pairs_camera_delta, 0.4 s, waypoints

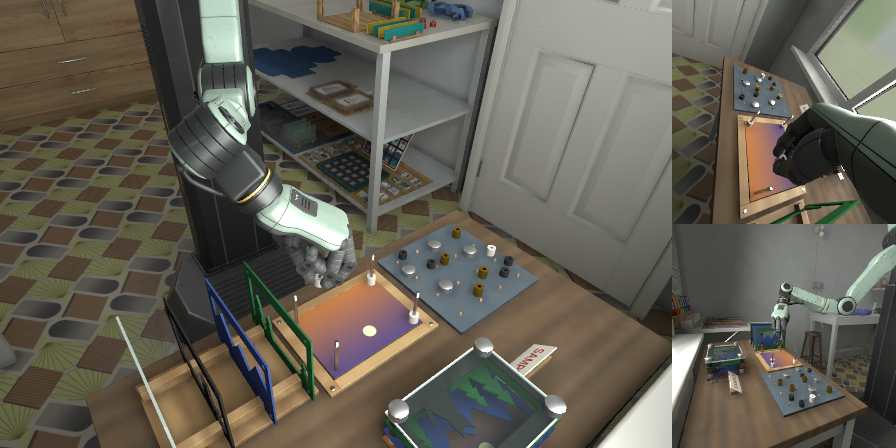R -27 75 676, 0 80 60, 100 1 -1, 5, tips 20 44 149, 31 66 150, 8 69 150, -14 52 68. Base. Camera 1304, 1 -79 -61

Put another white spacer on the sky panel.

position x=-37 y=+5 z=-9 rotation rx=+0.6 ry=-5.5 rz=-3.9 grip=-5 thumb thumb_x=+1 thumb_y=+11 thumb_z=-3 index index_x=-1 index_y=-4 index_z=-1 middle middle_x=+0 middle_y=-7 middle_z=-3 ring ring_x=+0 ring_y=+0 ring_z=+0 | base forward=+0 left=+0 turn_left=+0.0
